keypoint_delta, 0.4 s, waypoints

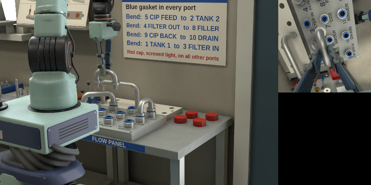R -135 324 1710, 1 100 0, -56 0 -83, 20. Base. Camera 527, -1 24 97, 100 2 0

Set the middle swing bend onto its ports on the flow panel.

R425541463489501483510500515
